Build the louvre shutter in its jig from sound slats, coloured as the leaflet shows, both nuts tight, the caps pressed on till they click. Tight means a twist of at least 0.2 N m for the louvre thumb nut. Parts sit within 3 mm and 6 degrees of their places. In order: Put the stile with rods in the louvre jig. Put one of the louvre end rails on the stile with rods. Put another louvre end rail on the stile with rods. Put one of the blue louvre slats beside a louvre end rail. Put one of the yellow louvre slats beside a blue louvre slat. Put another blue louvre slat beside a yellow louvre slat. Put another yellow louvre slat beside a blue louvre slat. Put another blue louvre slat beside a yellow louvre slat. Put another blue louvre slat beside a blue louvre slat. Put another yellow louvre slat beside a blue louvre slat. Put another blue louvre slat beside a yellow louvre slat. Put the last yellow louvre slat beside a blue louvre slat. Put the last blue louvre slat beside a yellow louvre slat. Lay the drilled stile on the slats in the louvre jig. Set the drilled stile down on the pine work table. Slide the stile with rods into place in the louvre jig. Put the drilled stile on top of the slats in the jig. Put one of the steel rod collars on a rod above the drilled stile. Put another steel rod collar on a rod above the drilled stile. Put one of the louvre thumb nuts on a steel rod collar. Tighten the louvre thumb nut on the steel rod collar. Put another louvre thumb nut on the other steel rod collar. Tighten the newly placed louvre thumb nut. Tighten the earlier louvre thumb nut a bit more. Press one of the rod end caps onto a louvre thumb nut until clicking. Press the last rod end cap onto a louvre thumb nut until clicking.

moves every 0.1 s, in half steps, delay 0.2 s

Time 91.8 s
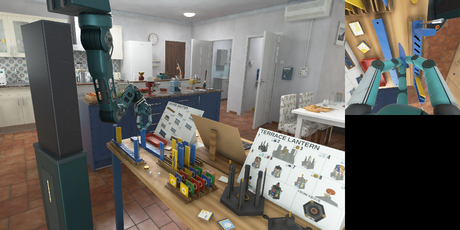C514 R453597557499600496400498494004t500492651i513508653m493504651e427559496

R412498560498478504500
R410498558500478504500
R410498558500478504500
R413500556500478502500
R421502553500480502500
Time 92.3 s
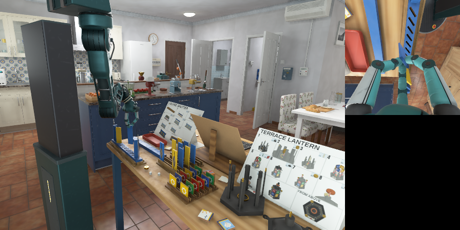C514 R429597572498600493403496475004t500492651i513508653m493504651e420555508

R432506544500484502500
R458514527500490502500
R482520512
R498516502
hold
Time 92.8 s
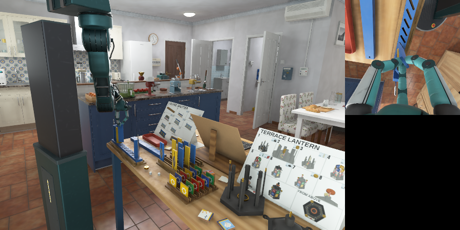C514 R415600582498600492407495464004t500492651i513508653m493504651e415551516

hold
hold
R498504498
R498510496
R500516496
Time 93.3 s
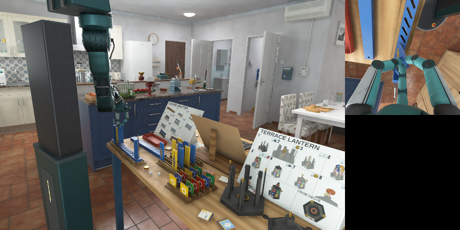C514 R415601581498600492407495464004t500492651i513508653m493504651e415551516

R500516498
R500514500
R500512500
hold
hold
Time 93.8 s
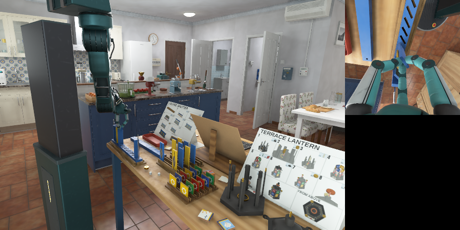C514 R415604581498600492407495464004t500492651i513508653m493504651e415551515

hold
R500500498t500504497i489494494m506496496
R500500496t500499500i494496497m501500499
R499500494t500494501i499500499m494503501
R498496496500498500500t500492502i501501500m492504502
R498486498502496500500t500492501m492505502
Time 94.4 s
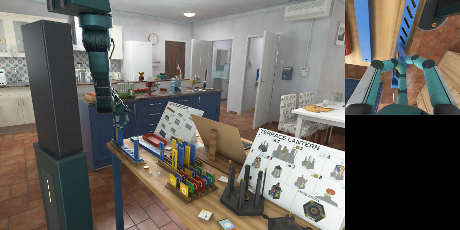C514 R415605580498600492407495464007t500490651i514508653m492505651e415552514

R500472498504494498500t500495501i501501500
R504446497506490499500t500499500m498501500
R515428492510488497500t500498500i503502500m498501500
R547438479508498497500t500497500i504502500m497502500
R577462465504510498500
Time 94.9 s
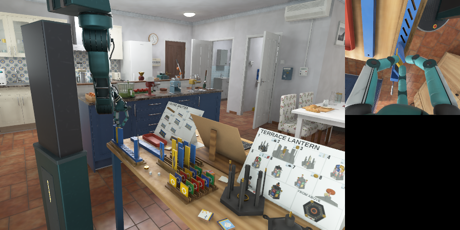C514 R416594580499600497410498457019t500482653i515509653m484509652e415553511

R596484457502522500500t500498500
R602496458500526498500
R602500458500528498500
R600502458500530500500
R600502456498530500500
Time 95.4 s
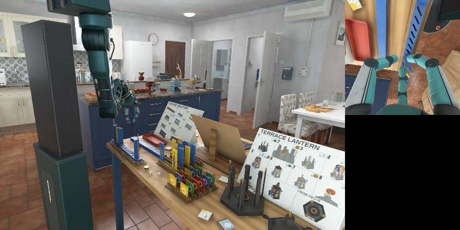C514 R439589570500600500404500474026t500479652i518511653m481511652e423556504

R600502456498528498500
R602502456500528498500
R602502458500528498500
R600500458498528498500
R600500458498528498500
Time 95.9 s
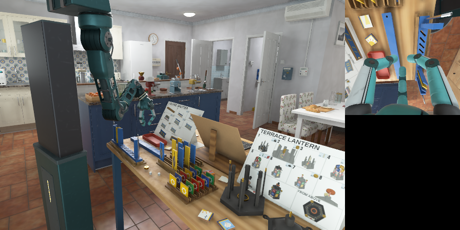C514 R466590558499600500400499500026t500479652i518511653m481511652e431557500

R600500458500528498500
R600502458500528498500
R600502458500530498500
R598504457498528500500
R585518464498524500500
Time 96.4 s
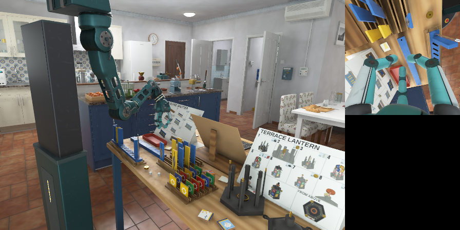C514 R492590547500600500403500526026t500479652i518511653m481511652e440556500

R568536472500518498500
R538540482500512498500
R513532493
R500516500
hold
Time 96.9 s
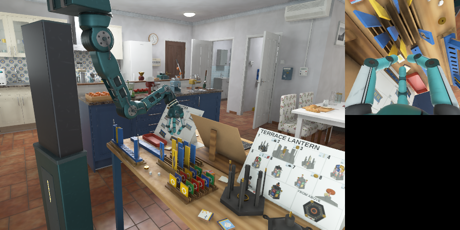C514 R507597540499600500408499539026t500479652i518511653m481511652e447554501

R500500500
hold
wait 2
R498510500
R498520500
R500534500
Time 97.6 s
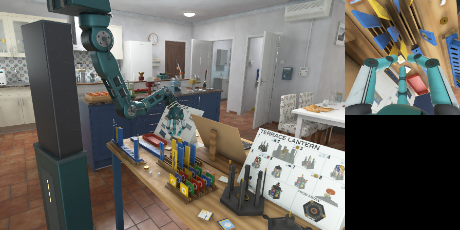C514 R507598540500600500408500539026t500479652i518511653m481511652e446554500

R500542500
R500538500
R500526500
R500512500
hold
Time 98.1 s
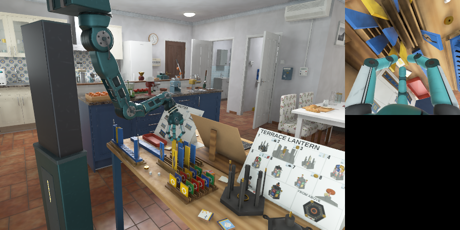C514 R507607540499600500408500539026t500479652i518511653m481511652e445555500

hold
R500500500t500503500i497498500m502499500
Rt500505500i495497500m504498500
Rt500505500m504498500
Rt500505500i495497500m504497500
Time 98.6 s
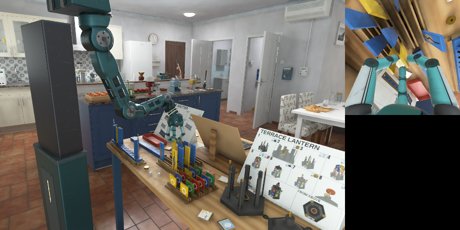C514 R507608540500600500408500539021t500481653i516509653m483510653e445555499

Rt500505500i495497500m504497500
Rt500505500i495497500m504497500
Rt500501500i499499499m505497500
Rt500499500m505497500
Rm506497499
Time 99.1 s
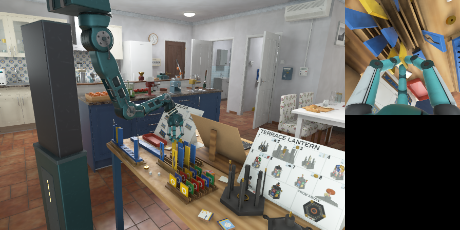C514 R507608540500600500408500539011t500487653i512507654m488507653e445555499

Rt500501500i497498499m502499499
Rt500505498i493496497m505497497
Rt500508496i489493494m509495494
R500498500t500510495i486492492m512493492
R500490500t500508496m511494493
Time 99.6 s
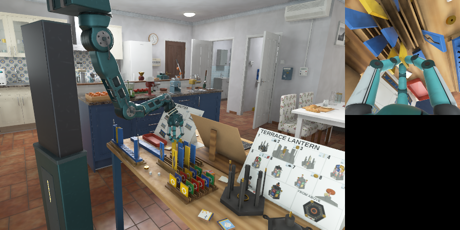C514 R507608540500600500408500539007t500489652i513507653m492505652e445555499

R500480500t500506497
R500464500
R500452500
R500458500
R500472500
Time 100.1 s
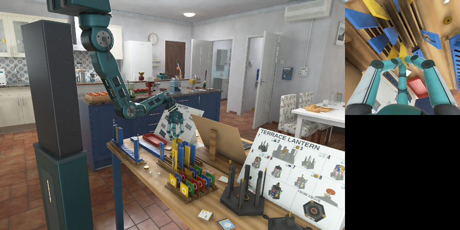C514 R507601540500600500408500539004t500491651i513507653m493504651e446555500

R500486500
hold
hold
hold
R489500505500498500500
R473500511500494500500
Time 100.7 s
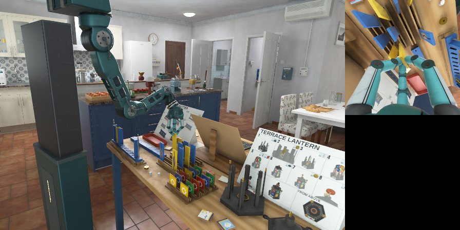C514 R507597540500600500408500539004t500491651i513507653m493504651e446554500

R445500522498488500500
R424498531498480502500
R407498539498476502500
R398498540498474502500
R397500540498474502500
